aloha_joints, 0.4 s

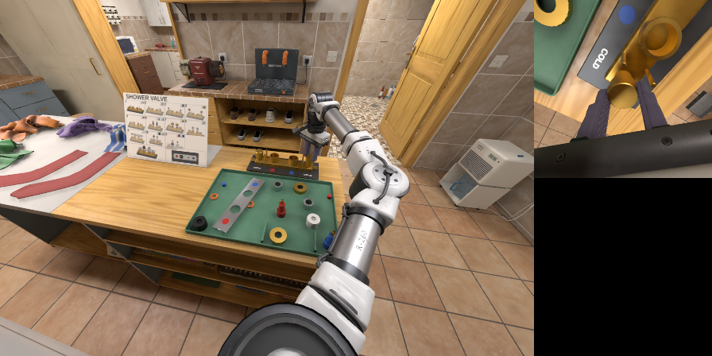R joints 28 97 -84 56 -88 98 -112, 903 -2 944, 1 -1 -100, 64 77 0, 34. Torso joints 581. Base. Camera 251 21 1380, 72 19 -67, 25 -97 0
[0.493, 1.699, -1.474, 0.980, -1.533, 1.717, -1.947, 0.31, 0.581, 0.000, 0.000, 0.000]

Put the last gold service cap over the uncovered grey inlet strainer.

[0.495, 1.705, -1.488, 0.979, -1.515, 1.708, -1.036, 0.00, 0.581, 0.000, 0.000, 0.000]
